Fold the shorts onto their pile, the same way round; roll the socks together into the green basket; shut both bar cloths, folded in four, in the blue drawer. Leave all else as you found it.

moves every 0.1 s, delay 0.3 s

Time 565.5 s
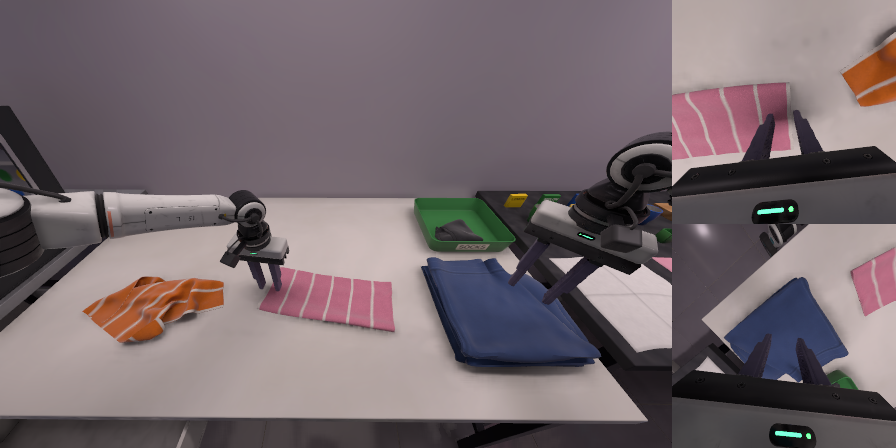C540 R594596315500600500429500571046e632535250 L453635343500600500401500514036e404539294 E500540

L501504500e504497502
Le502498501
L500500500
hold
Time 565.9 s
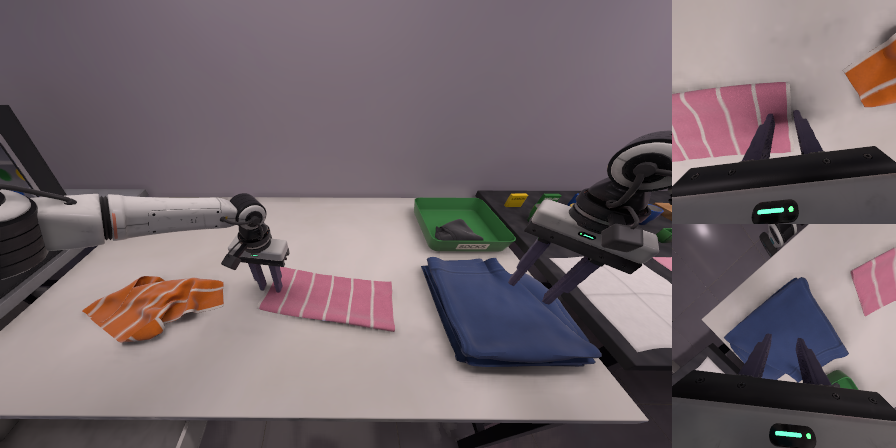C540 R594596315500600500429500571046e633535250 L453636343500600500401500514036e404539294 E500540

hold
hold
L500501500
L500503500
L500504500
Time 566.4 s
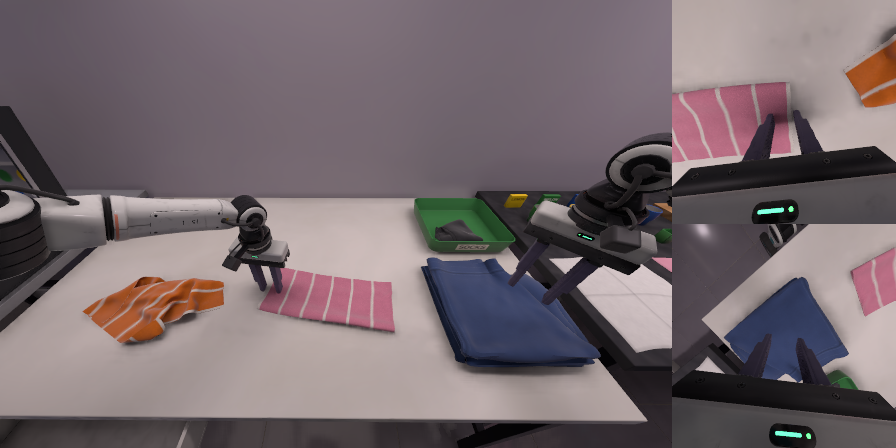C540 R594596315500600500429500571046e632535250 L453637343500600500401500514036e405540294 E500540

hold
L500501500
hold
hold
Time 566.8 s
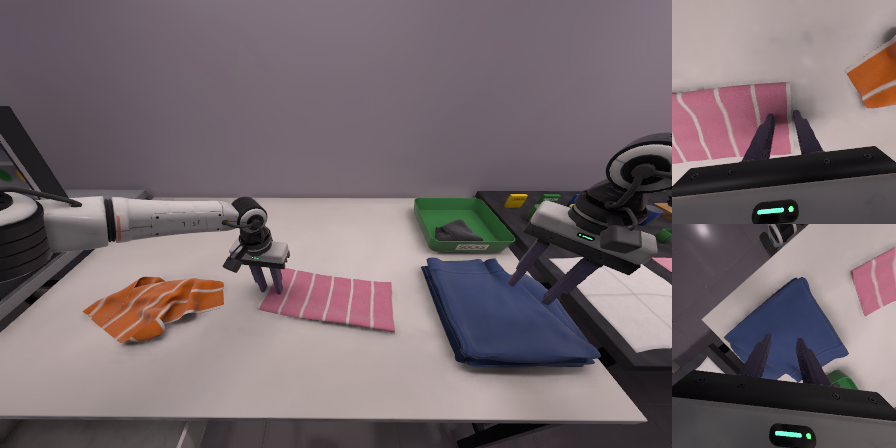C540 R594596315500600500429500571046e632535251 L453638343500600500401500514036e405540294 E500540

L500500500500500500488
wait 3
L500501500
L500502500
L500502500
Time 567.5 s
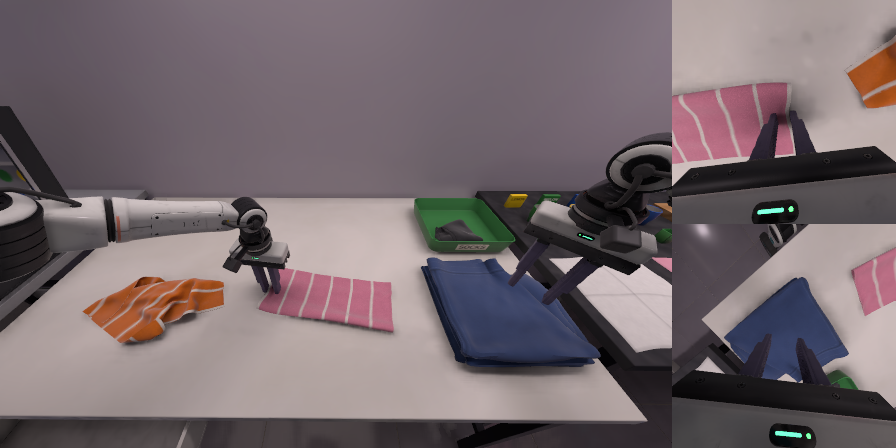C540 R594596315500600500429500571046e632535251 L453638343500600500401500514024e405540294 E500540

L500503500
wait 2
L500503500500500500490
L500503500500500500490
L500503500500500500490
hold
L499502500500500501497
L499503500
hold
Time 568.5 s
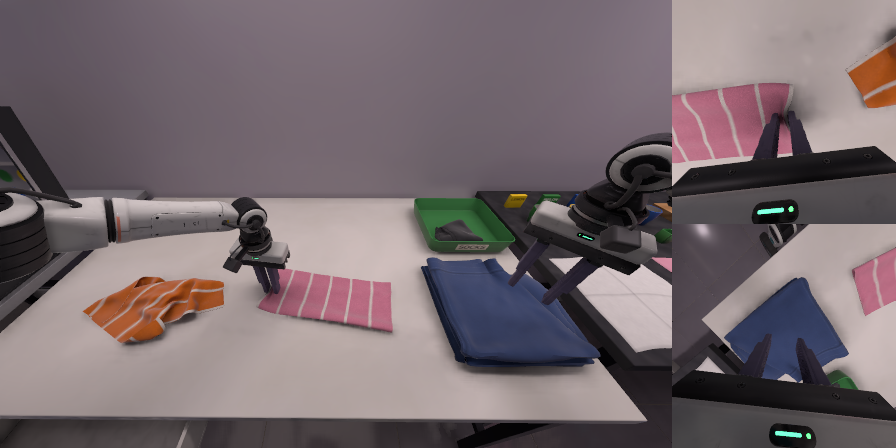C540 R594596315500600500429500571046e632535251 L453638343501600500401501514014e405540294 E500540

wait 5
L499504500500500500494
L499504500500500500494
L498503500500500500494
hold
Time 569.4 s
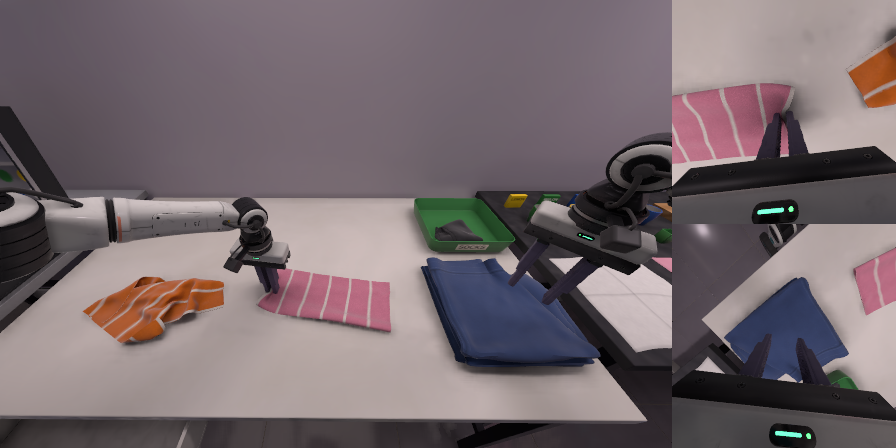C540 R594596315500600500429500571046e632535251 L454638343500600500401500514011e405540294 E500540

hold
L499504499
hold
hold
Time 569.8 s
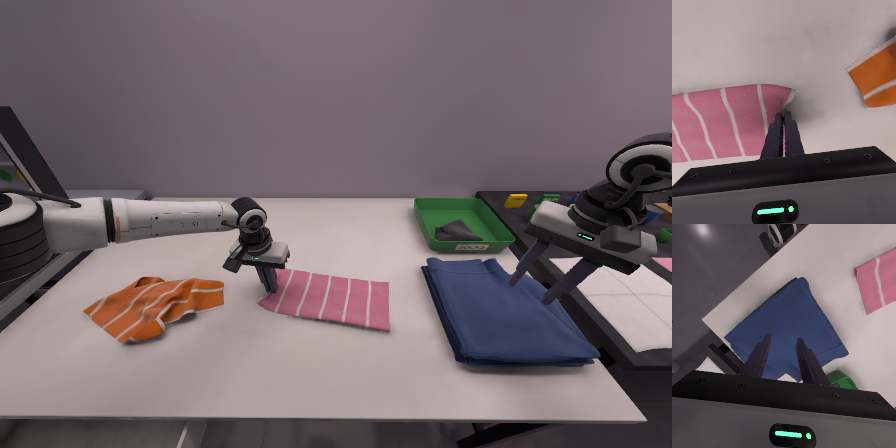C540 R594596315500600500429500571046e632535251 L453638343501600501401501514005e404540294 E500540

L499504499499500501490
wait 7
L502497499
L505490498
L507486499
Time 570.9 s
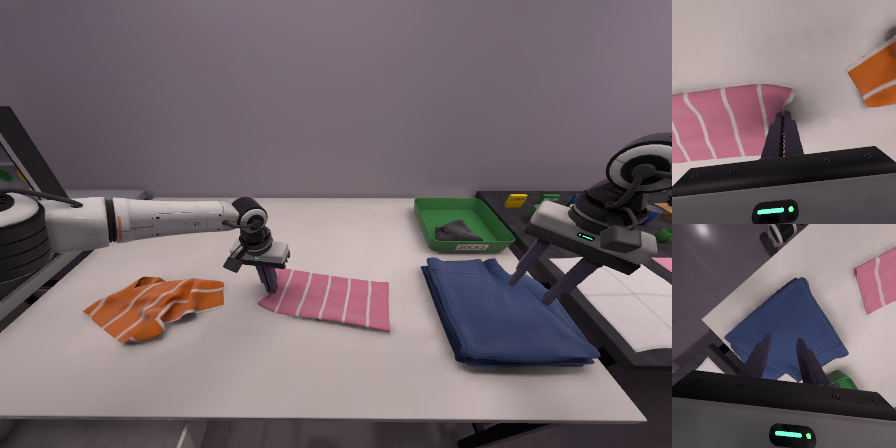C540 R594596315500600500429500571046e632535251 L453638343500600500401500514004e405541294 E500540

L508485498
L509485499
L509485499
L510485498
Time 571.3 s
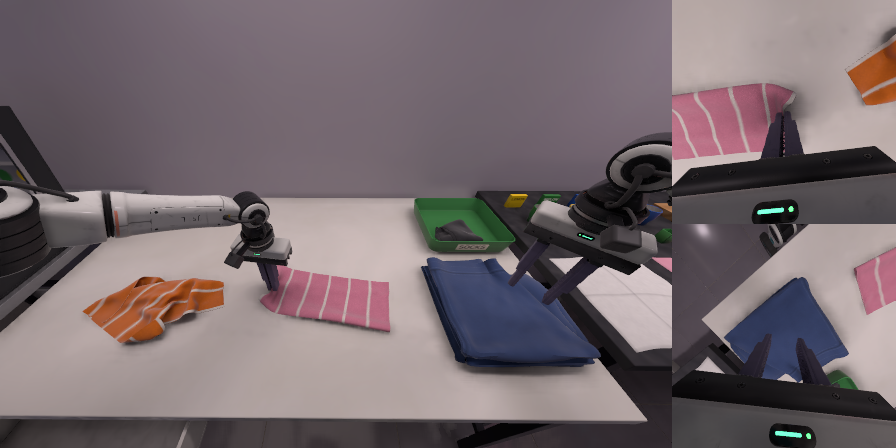C540 R594596315500600500429500571046e632535251 L455634342500600500401500514004e405539294 E500540

L512485498
L513485498
L513485498
L515485498
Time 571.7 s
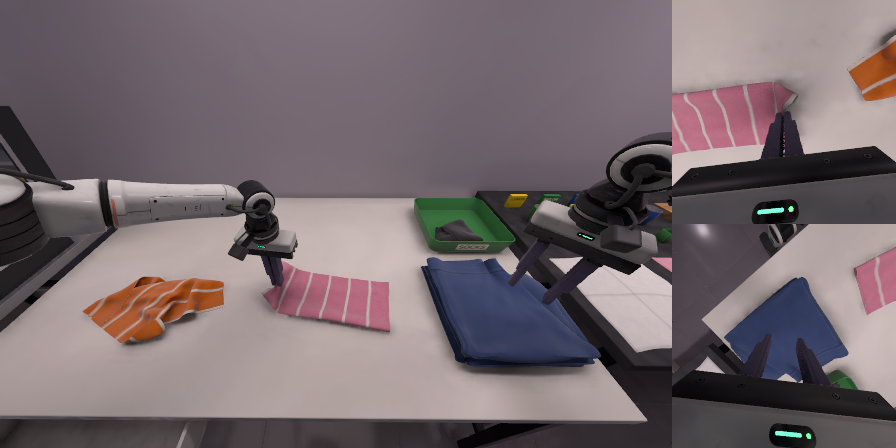C540 R594596315500600500429500571046e633535251 L461626342500600500401500514004e407535295 E500540

L516486498
L517487498
L517487498
L518487497
